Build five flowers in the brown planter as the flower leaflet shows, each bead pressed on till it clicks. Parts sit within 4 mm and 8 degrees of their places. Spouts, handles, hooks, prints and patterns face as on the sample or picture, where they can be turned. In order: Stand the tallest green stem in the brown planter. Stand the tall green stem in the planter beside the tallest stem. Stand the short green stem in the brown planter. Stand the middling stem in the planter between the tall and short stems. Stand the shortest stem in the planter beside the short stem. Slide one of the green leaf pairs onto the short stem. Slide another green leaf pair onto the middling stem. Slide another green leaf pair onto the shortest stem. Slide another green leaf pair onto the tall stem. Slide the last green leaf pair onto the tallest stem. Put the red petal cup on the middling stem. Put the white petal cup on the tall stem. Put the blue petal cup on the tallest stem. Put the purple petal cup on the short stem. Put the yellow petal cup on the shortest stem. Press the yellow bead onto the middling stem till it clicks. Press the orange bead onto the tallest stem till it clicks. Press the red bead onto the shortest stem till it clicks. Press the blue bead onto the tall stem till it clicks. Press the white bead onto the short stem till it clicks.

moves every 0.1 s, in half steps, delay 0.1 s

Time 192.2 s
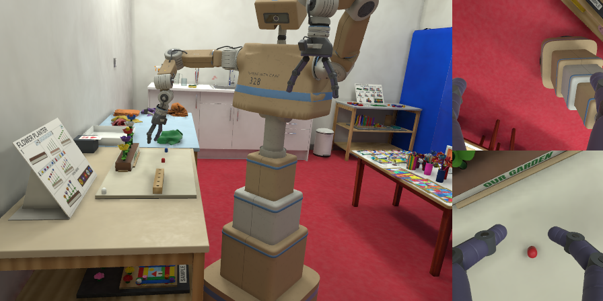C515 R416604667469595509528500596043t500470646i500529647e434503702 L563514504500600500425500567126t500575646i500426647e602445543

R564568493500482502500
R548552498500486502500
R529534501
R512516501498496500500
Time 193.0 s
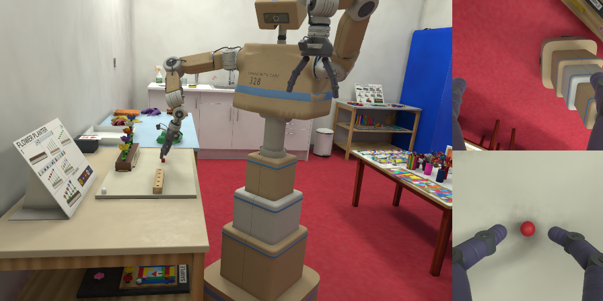C515 R427618666467594506517500598043t500470646i500529647e435512697 L563514504500600500425500567126t500575646i500426647e602445543

R502496500t500504500i500495500
R502502500
R501508502t500504500i500495500
R500512502t500504500i500495500
R500516502t500504500i500495500
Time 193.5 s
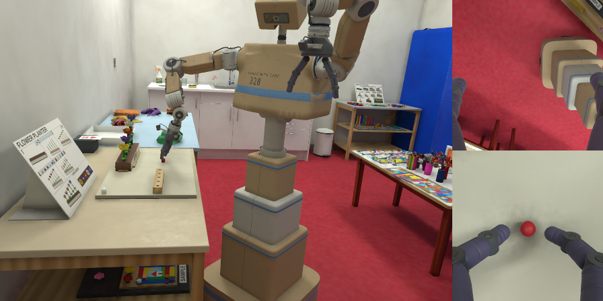C515 R427620666467594506517500598034t500474646i500525647e435513696 L563514504500600500425500567126t500575646i500426647e602446543

R502514500t500504500i500495500
R502510500t500504500i500495500
Rt500504500i500495500
Rt500504500i500495500
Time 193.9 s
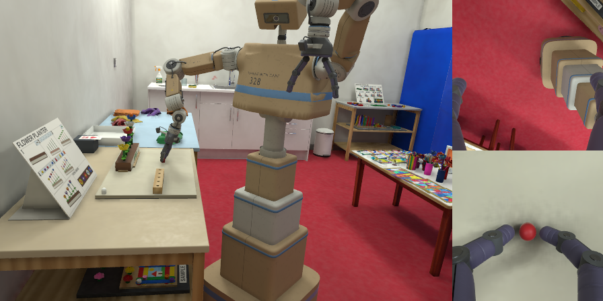C515 R426623666467594506517500598023t500479646i500519647e435514696 L563514504500600500425500567126t500575646i500426647e602446543

Rt500504501i500495500
Rt500504501i500495500
Rt500502500i500498500
Rt500505497i500491496
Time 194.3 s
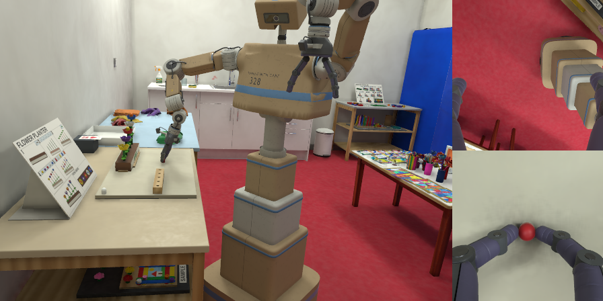C515 R426623666467594506517500598016t500483646i500515647e435514696 L563514504500600500425500567126t500575646i500426647e602446543

Rt500511495i500482492
Rt500515493i500476488
hold
Rt500516493
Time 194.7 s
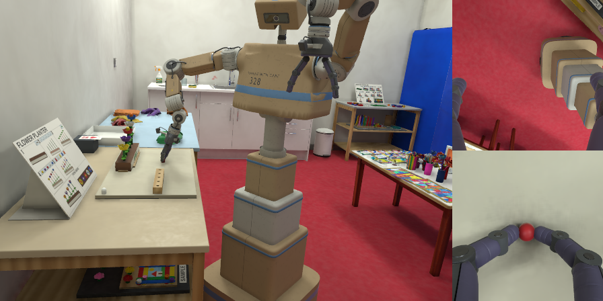C515 R426623666467594506517500598012t500484645i500513646e435514696 L563514504500600500425500567126t500575646i500426647e602446543

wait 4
R500498502
hold
hold
hold
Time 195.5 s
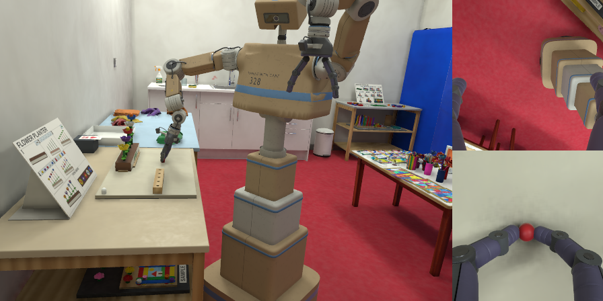C515 R426623666467594506517500598012t500484645i500513646e435514696 L563514504500600500425500567126t500575646i500426647e602446543

R498488500
R491478494500502502500
R475460477500504502500
R456442460500506500500
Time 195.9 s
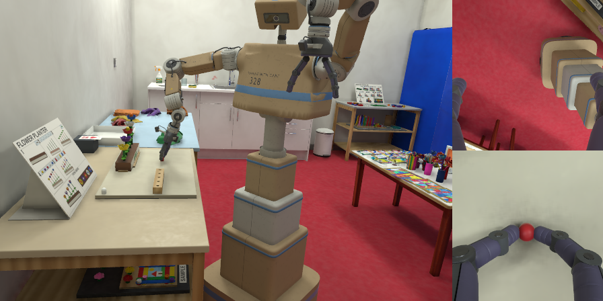C515 R423619664466594506519500598012t500484645i500513646e435512696 L563514505500600500425500567126t500575646i500426647e602446543

R439430448500510500500
R426424440500512500500
R423420436500512500500
R423422436502512500500
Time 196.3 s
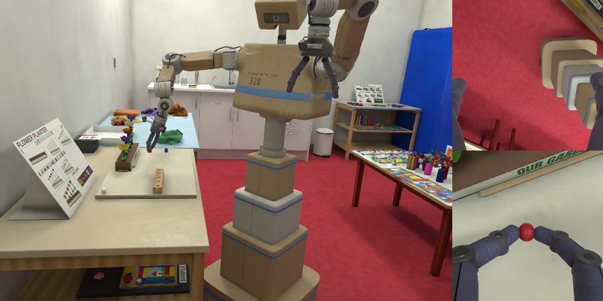C515 R410605653467594508525501597012t500484645i500513646e433506691 L563514504500600500425500567126t500575646i500426647e602446543

R422430433501512502500
R422444433500512502500
R432466442500510502500
R445486455500508502500
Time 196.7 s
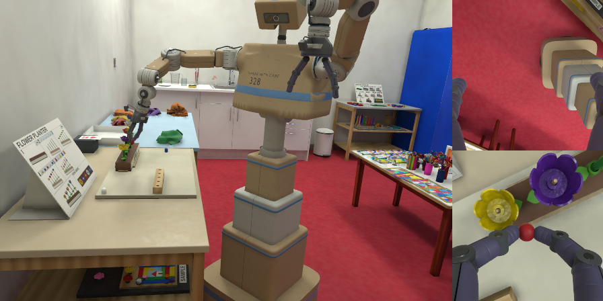C515 R391592637468594512535500594012t500484645i500513646e435501671 L563514504500600500425500567126t500575646i500426647e602445543

R467500475501506502500
R486504490
R498502500
hold
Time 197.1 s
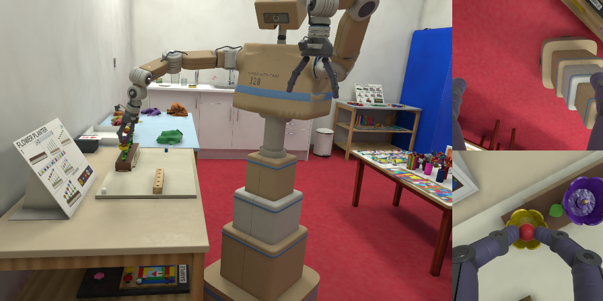C515 R386593633468594513537500593012t500484645i500513646e437503663 L563514504500600500425500567126t500575646i500426647e603445543

hold
hold
hold
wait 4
R505498505
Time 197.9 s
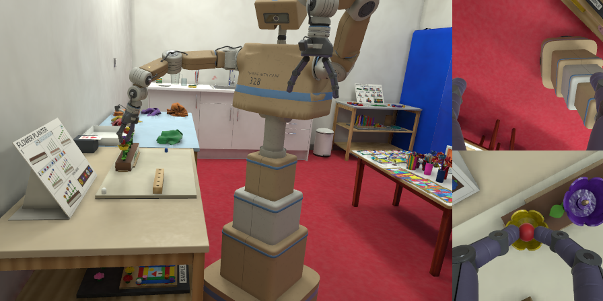C515 R386593633468594513537500593012t500484645i500513646e437503663 L563514504500600500425500567126t500575646i500426647e603445543

R505500505498500500500
R503504503
R505508503
R505510503
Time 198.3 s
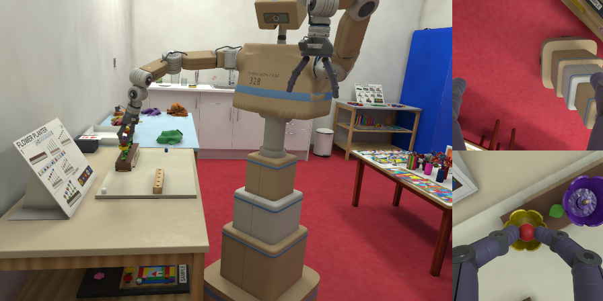C515 R386594634468594512537500593012t500484645i500513646e437503664 L563514504500600500425500567126t500575646i500426647e603445543

R503512503
R503514503
R503512505
R503508505
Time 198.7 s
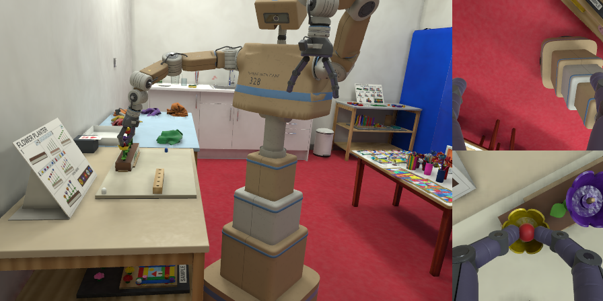C515 R386597634468594512537501593012t500484645i500513646e437506664 L563514504500600500425500567126t500575646i500426647e603445543

R503510505
hold
hold
R503502503
R503498503
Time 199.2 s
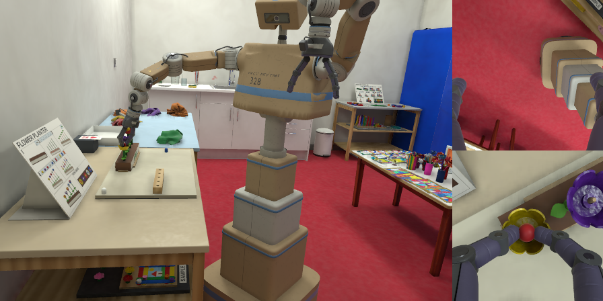C515 R387597634468594512537501593012t500484645i500513646e437506663 L563514504500600500425500567126t500575646i500426647e602446543

R503498505
R503498505
hold
hold
Rt500508497i500489496
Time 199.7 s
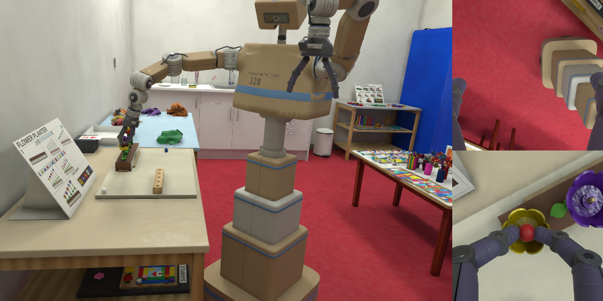C515 R387597634468594512537501593012t500484645i500513646e437506664 L563514504500600500425500567126t500575646i500426647e602445543

R503496503t500501500i500499500
Rt500498500i500502500
Rt500496500i500503500
R503490503
R503484503
R503486503t500501500i500503500
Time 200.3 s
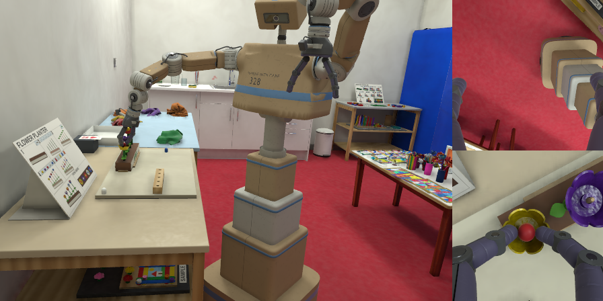C515 R387596634468594512537500593020t500480645i500516646e437505664 L563514504500600500425500567126t500575646i500426647e602445543

Rt500500501i500503500
hold
Rt500499500
R501494502t500494500i500506500
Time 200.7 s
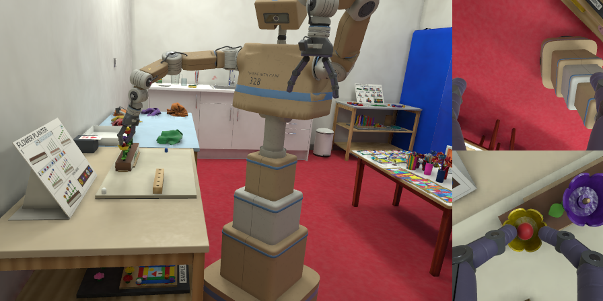C515 R387595634468594512537500593022t500480646i500519646e437504665 L563514504500600500425500567126t500575646i500426647e603445543

R503488503t500490500i500510500
R507478506500502500500
R513462522500510500500
R520450542502520500500
